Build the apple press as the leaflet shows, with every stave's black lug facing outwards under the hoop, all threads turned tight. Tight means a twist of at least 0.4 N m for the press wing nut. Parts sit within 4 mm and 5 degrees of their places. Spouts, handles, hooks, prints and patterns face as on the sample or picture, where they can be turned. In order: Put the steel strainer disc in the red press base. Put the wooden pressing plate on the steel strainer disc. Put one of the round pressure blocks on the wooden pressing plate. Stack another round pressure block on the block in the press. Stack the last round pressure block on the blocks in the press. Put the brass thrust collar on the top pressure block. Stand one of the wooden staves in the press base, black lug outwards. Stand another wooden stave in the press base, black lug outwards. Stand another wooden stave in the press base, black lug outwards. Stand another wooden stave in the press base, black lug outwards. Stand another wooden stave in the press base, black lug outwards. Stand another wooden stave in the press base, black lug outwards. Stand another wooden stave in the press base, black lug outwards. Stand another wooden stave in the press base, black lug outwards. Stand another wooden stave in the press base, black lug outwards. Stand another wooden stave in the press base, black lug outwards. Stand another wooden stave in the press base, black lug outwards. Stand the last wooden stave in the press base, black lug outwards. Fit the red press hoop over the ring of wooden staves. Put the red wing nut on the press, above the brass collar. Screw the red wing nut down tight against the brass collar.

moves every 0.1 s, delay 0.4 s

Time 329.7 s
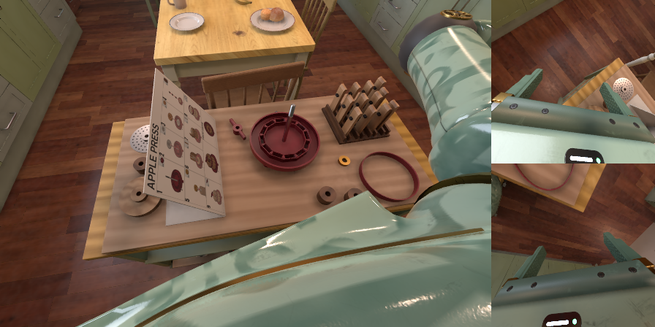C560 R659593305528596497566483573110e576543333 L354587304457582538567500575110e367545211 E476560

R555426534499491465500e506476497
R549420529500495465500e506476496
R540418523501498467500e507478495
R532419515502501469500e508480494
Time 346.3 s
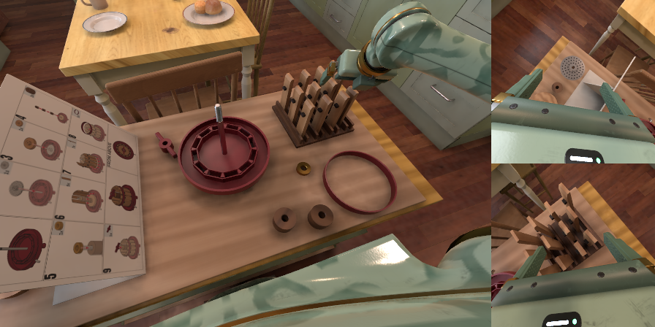C557 R579585361512582556598500479110e625548282 L372555314465582545579500561110e364536228 E487556

L500499499
hold
hold
hold
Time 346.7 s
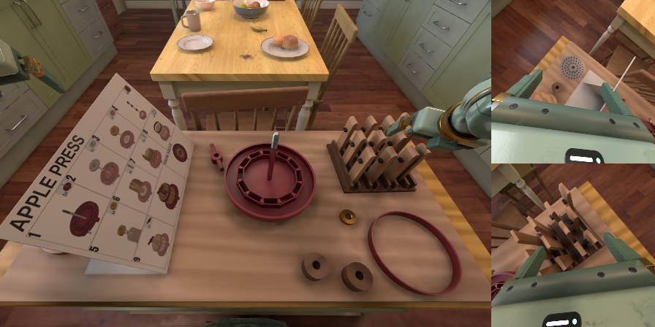C552 R606586338525582552591500457110e633550250 L394556340476582552591500542110e366538257 E500552

hold
L499498502501502500500
L498499504501505500460
L495510509502509501460
L492524514503513501460
L491538518503515501490
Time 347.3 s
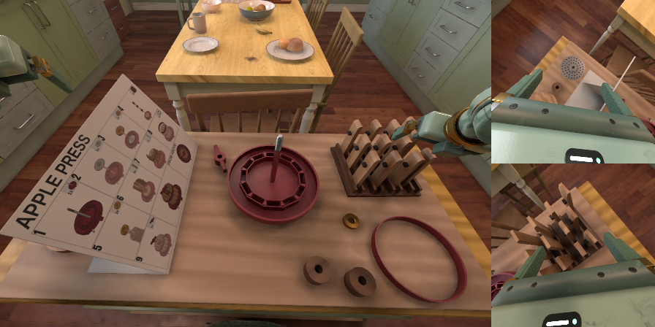C552 R608587337525582552590500456110e633550249 L395556341477582553592500540110e366538259 E501551

L491547519503514501500
L492552518503513501500
L493553516503511500500
L494554515502510500500
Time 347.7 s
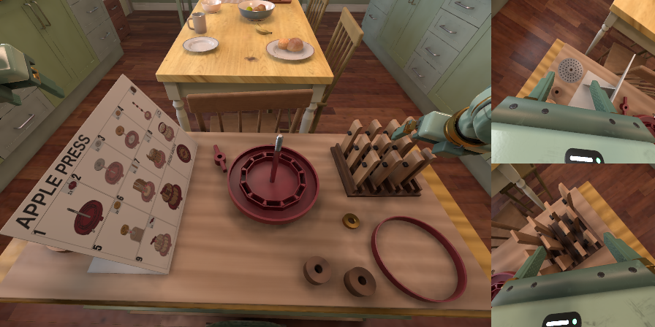C552 R608587337525582552590500456110e633550249 L393563346484580558597500526067e365540254 E501551

L495555514502510500500
L497556513502508500500
L498556511502506500500
L498548509
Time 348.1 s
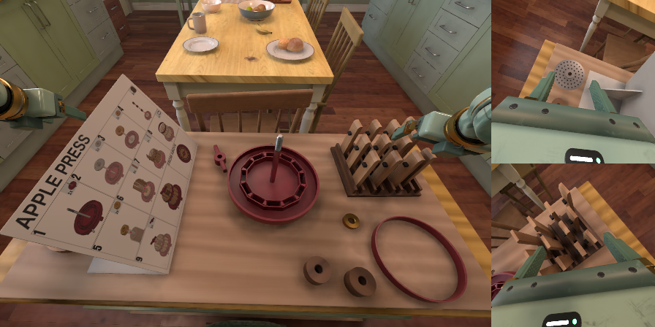C552 R608587337525582552590500456110e633550249 L390585353495578562600500509067e365546252 E501551

L499539506501502500500
L500525503
L500514501
hold
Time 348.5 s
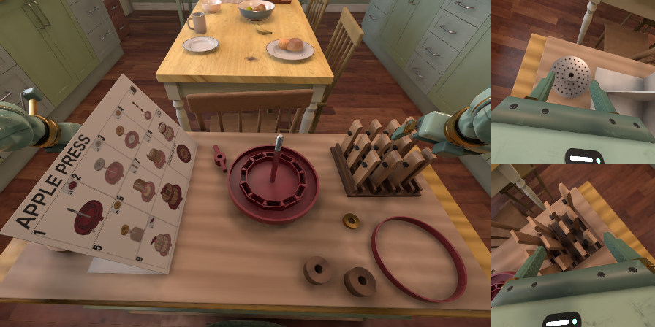C552 R608587337525582552590500456110e633550249 L388609359502577564600500498067e368555255 E501551

hold
hold
hold
hold
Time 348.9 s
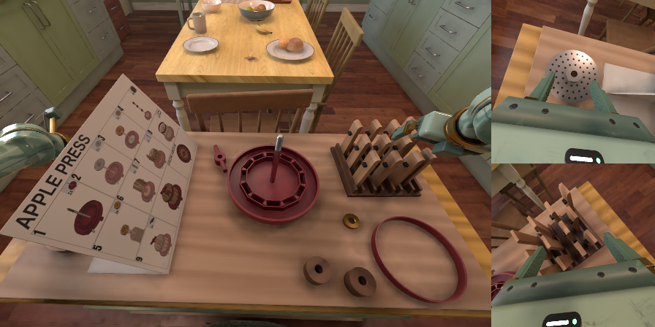C552 R608587337525582552590500456110e633550249 L388618360503576564600500496067e369558256 E501551

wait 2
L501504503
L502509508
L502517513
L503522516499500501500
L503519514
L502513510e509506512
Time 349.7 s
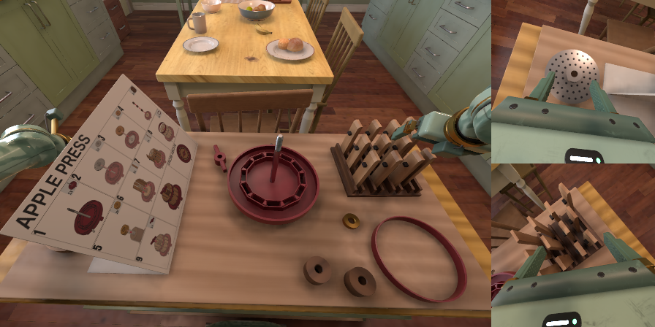C552 R608587337525582552590500456110e633550249 L388620361503576564600500496067e371560258 E501551

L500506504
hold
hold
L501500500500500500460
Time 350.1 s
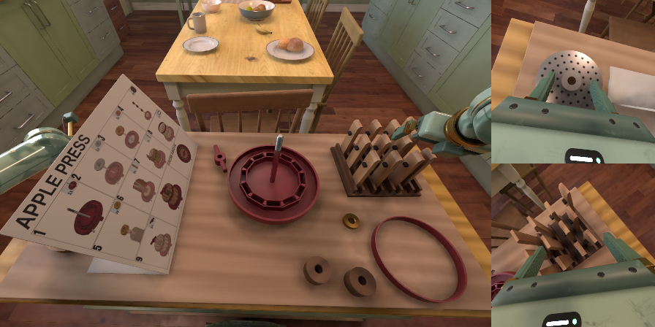C552 R608587337525582552590500456110e633550248 L390628367502577564600500496067e376565264 E501551

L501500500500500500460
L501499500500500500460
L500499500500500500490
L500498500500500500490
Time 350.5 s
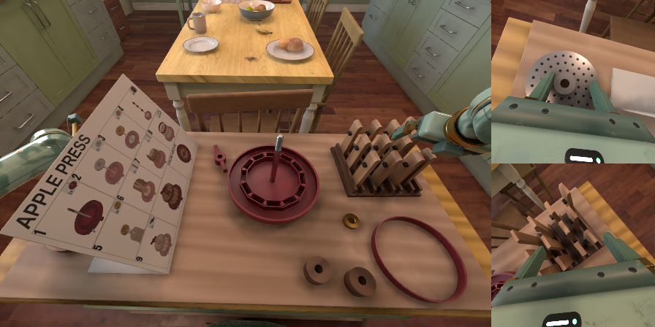C552 R608587337525582552590500456110e633550249 L390629368502577564600501496066e376565264 E501551

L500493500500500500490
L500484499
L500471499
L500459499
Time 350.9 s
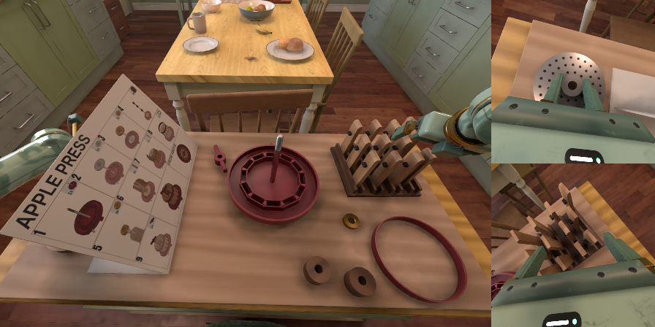C552 R608587337525582552590500456110e633550249 L390629368502577563600501496038e376565264 E501551

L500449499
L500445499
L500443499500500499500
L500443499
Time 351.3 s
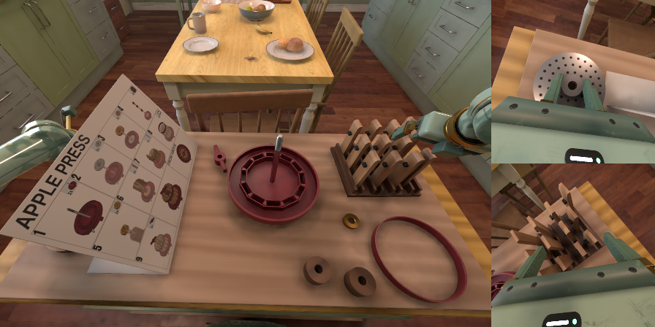C552 R608587337525582552590500456110e633550249 L390620368502577564600501497038e375563264 E501551

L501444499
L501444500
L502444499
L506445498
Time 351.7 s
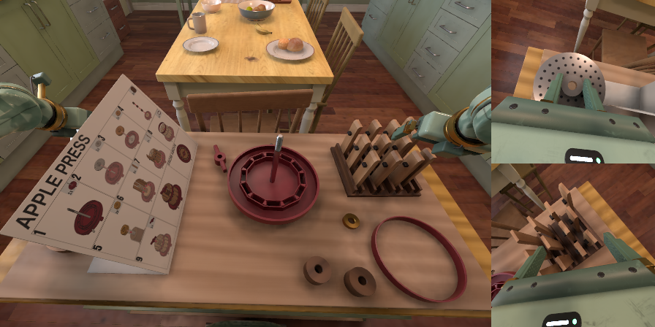C552 R608587337525582552590500456110e633550249 L390597368502577564600500497038e371554262 E501551

L517449495
L528455493
L538462491
L544469489
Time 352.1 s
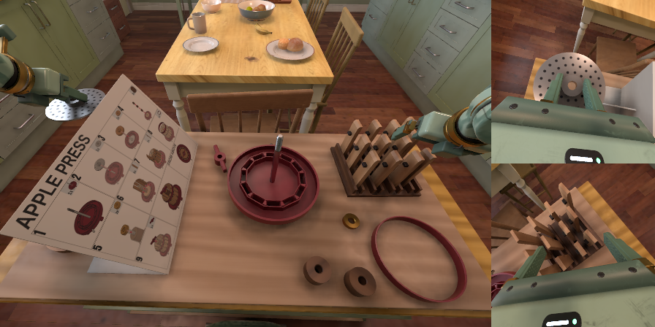C552 R608587337525582552590500456110e633550249 L391570367502577564600500497038e370546265 E501551

L549475487
L551478487
L552483487
L553485487
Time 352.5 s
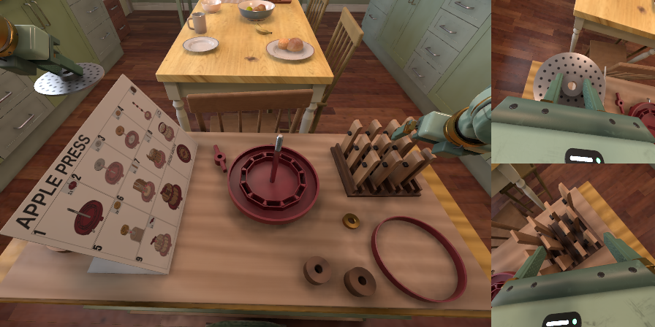C552 R608587337525582552590500456110e633550249 L403555364502577564600500497038e372542269 E501551

L553488487
L553490486
L554492486
L553493486
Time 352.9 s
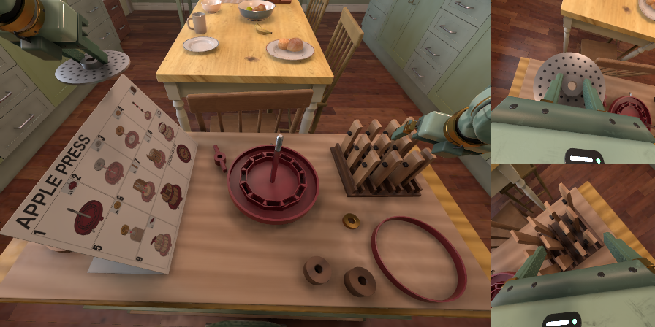C552 R608587337525582552590500456110e633550249 L424546359501577564600501497038e377538277 E501551

L554495486
L554496486
L554498486
L554499486
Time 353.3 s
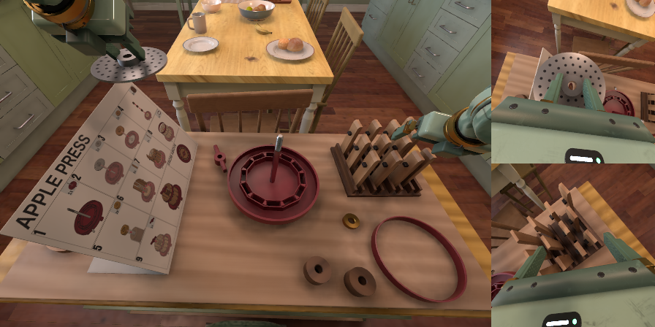C552 R608587337525582552590500456110e633550249 L450542352501577564600501497038e389530290 E501551

L553501486
L553503486
L553505486e545489513
L553506486e547493511
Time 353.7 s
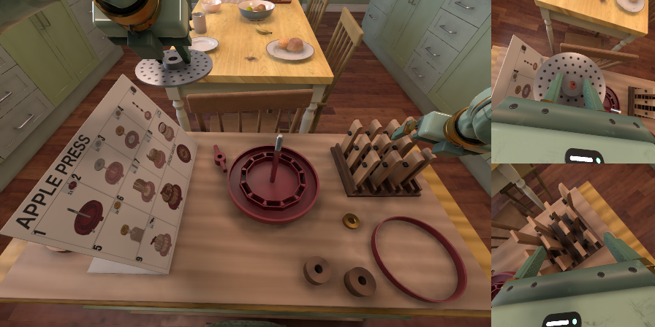C552 R608587337525582552590500456110e633550249 L473541347501577564600501497038e405522299 E501551

L552510487e549495508
L551514487e546498505
L549520487e544506504
L543526488e540514503
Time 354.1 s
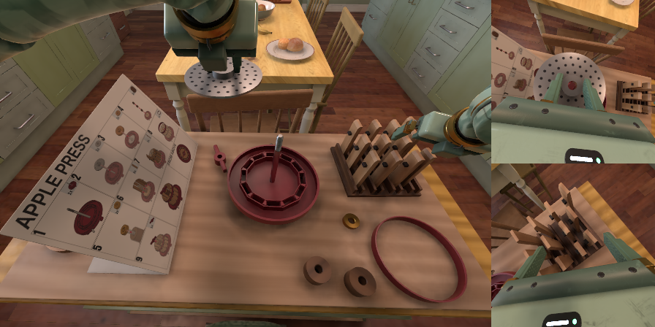C552 R608587337525582552590500456110e633550249 L493543341501577564600500497038e419517303 E501551

L529535493
L514539497
L504538498
L500531499
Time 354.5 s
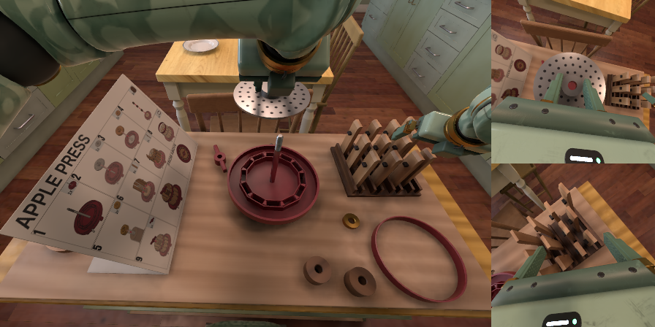C552 R608586337525582552590500456110e633550249 L517552335501577564600501497038e444518306 E501551

L499520500
L499509500
hold
hold
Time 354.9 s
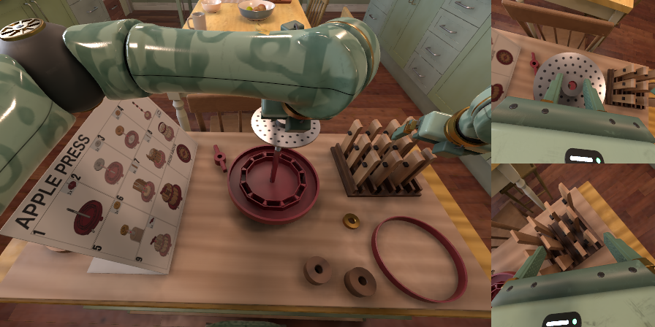C552 R608586337525582552590500456110e633550248 L521568334502577564600500497038e447527307 E501551

hold
L499504501500500501500
L498508503
L498511503
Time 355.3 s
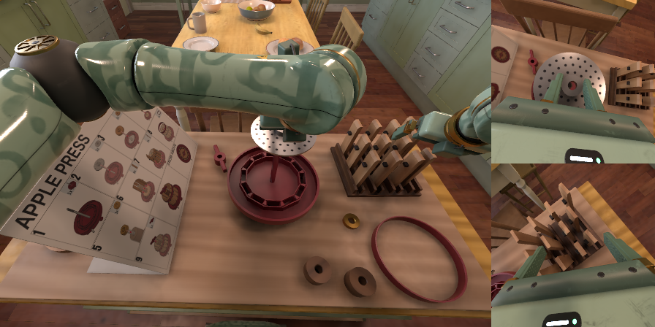C552 R608586337525582552590500456110e633550249 L521570334502577564600500497038e447529307 E501551

L498513501
L499517500
L500521500
L500532501
L500539501500500500500
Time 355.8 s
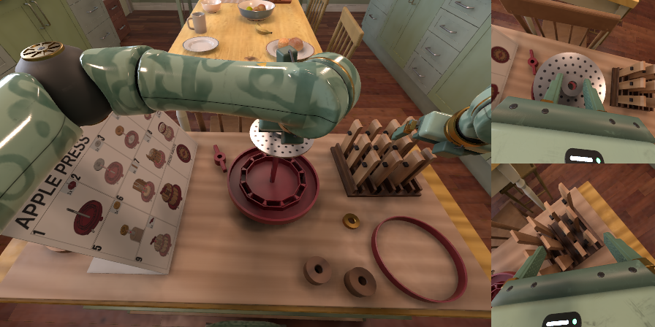C552 R608587337525582552590500456110e633550249 L520574335502577564600501497038e447532307 E501551

L500544501
L500544501
L499545502
L499545502
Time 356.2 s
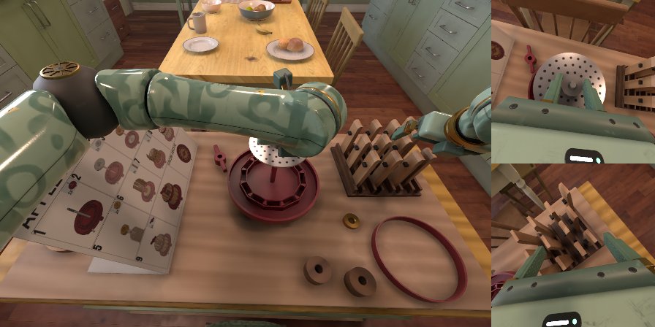C552 R608586337525582552590500456110e633550249 L520583336502577564600501497038e447538308 E501551

L500541501
L500536502
L500525502
L499515502
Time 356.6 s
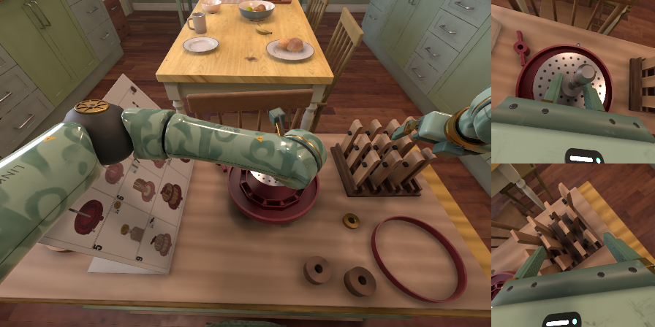C552 R608586337525582552590500456110e633550249 L520605335502577564600501497038e447553305 E501551

L500507502
hold
hold
hold
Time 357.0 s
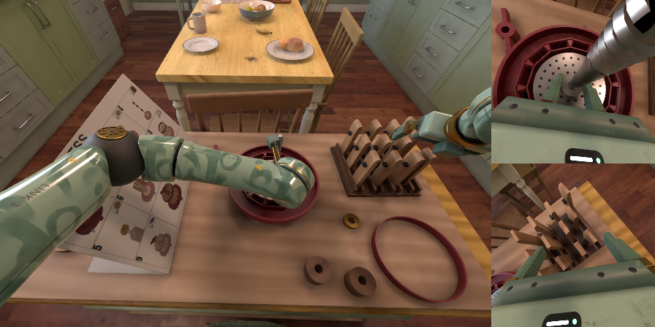C552 R608586337525582552590500456110e633550249 L520619335502577564600501496038e448560303 E501551

L499503502500500501519
hold
hold
hold
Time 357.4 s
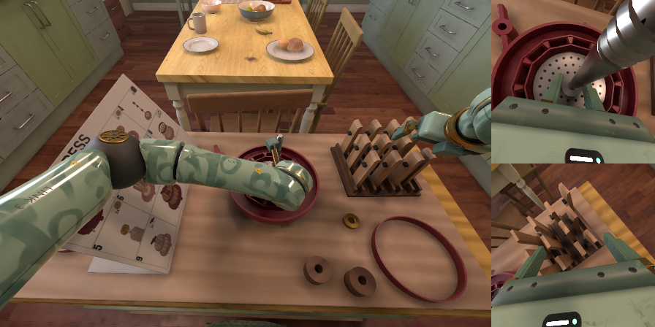C552 R608586337525582552590500456110e633550249 L520619335502577564600501496038e448560303 E501551

L501499498
L501495494
L501485486
L500474479
L499472479
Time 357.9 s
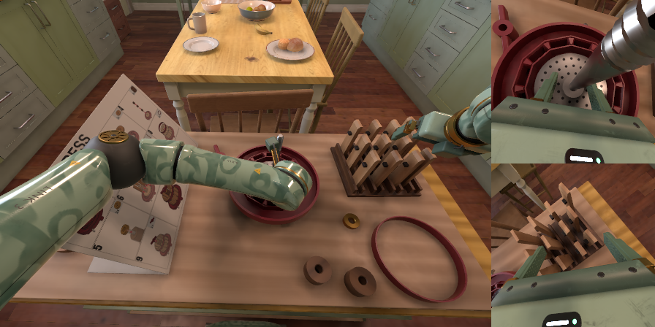C552 R608586337525582552590500456110e633550249 L520619336502577564600501496057e448560303 E501551

L499476484e501486504
L500474491
L500465495
L500455498
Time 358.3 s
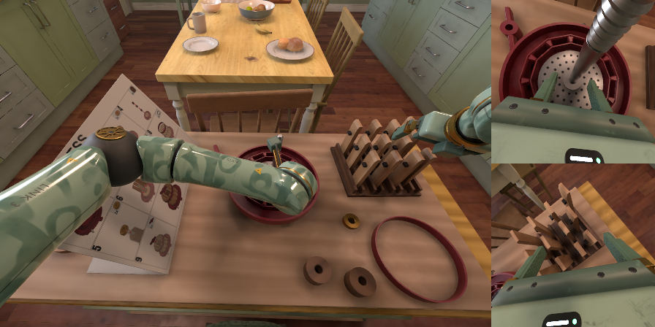C552 R608586337525582552590500456110e633550249 L520612329502577564600501496057e447557304 E501551

L500449499
L497448501
L491449505500501500500
L481455512500504500500
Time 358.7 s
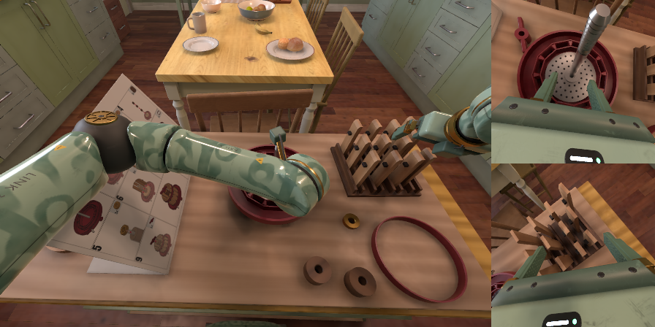C552 R608586337525582552590500456110e633550249 L519599326502577564600501496057e448548306 E501551

L471462520500506500500
L464468526500507500500
L460473529500509500500
L459478528500510500500e451513492
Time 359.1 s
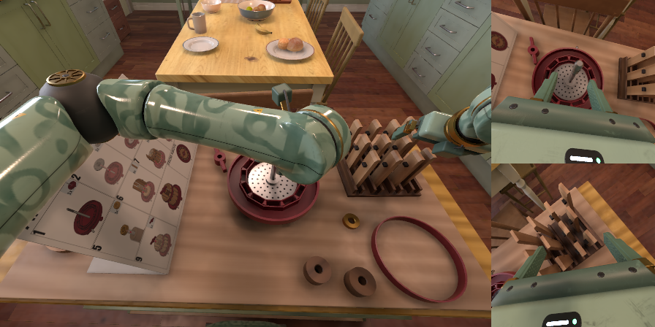C552 R608587337525582552590500456110e633550249 L517577328502577564600501495057e442534308 E501551

L456481527500510500500
L453484526501510500524
L453486523501510500500
L451487520500510500500
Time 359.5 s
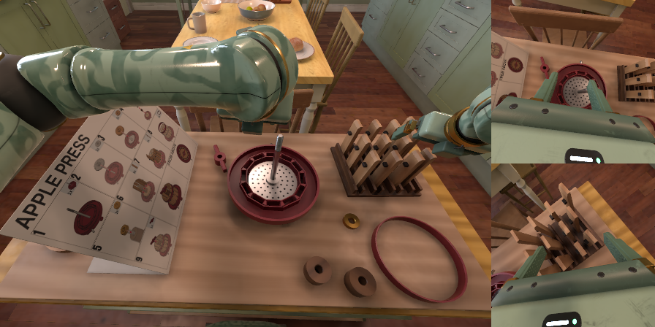C552 R608587337525582552590500456110e633550249 L502564339510577563598501483057e422535306 E501551

L449489518500510500500
L447491514501510500500
L446492509501510500500
L446493504501510500500
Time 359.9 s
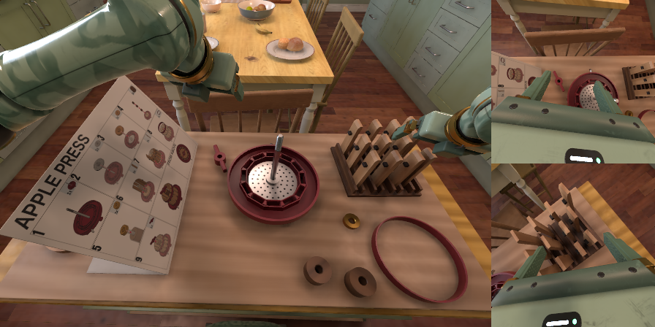C552 R608586337525582552590500456110e633550248 L482558350520577561595501468081e402540299 E501551

L445495499500510500500
L445498494500510500500
L447499488500510501500
L448501483500509501500
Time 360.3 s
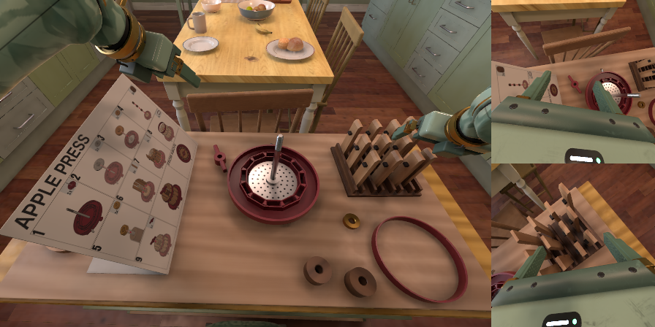C552 R608586337525582552590500456110e633550248 L459554355529577557589500454081e386543286 E501551

L450502478500509500500
L451504473500510500500
L453506470500510500500
L456508467500510500500
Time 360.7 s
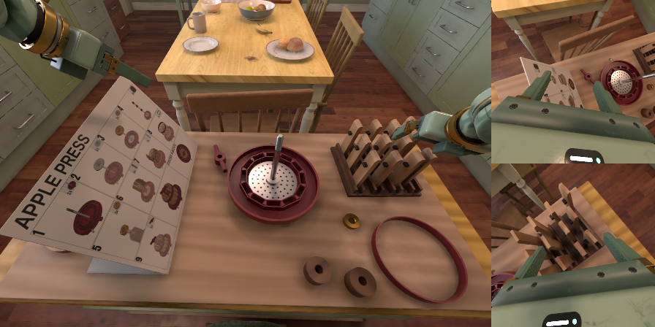C552 R608586337525582552590500456110e633550248 L436553352537577552581500442081e373543270 E501551

L459509464500510501500
L460511461500510501500
L462513459500510500500
L464515458500510500500
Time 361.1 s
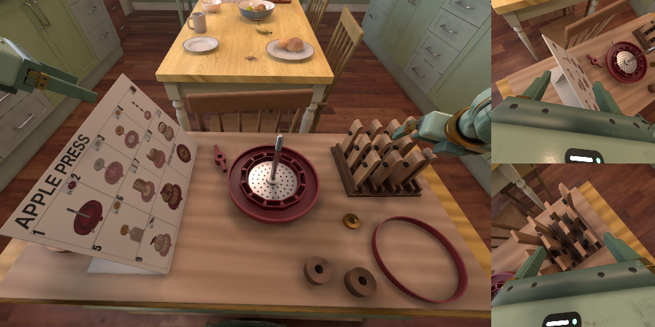C552 R608586337525582552590500456110e633550248 L415556341545576547572500431081e363538250 E501551

L466517458500510501500
L469521457500510501500
L472527457500509500500
L477534463500507500500
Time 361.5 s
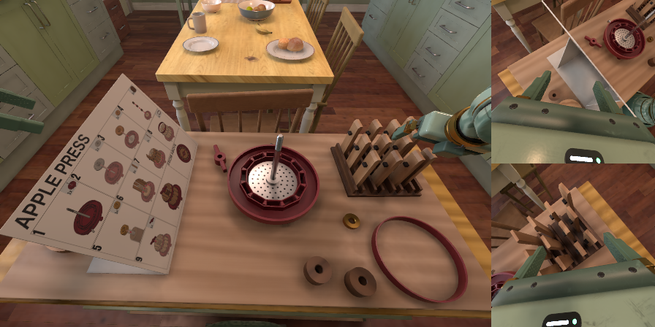C552 R608586337525582552590500456110e633550249 L398561324551576540562500421081e361524228 E501551

L485540473500505500500
L492547483499504501500
L497552493
L499555499
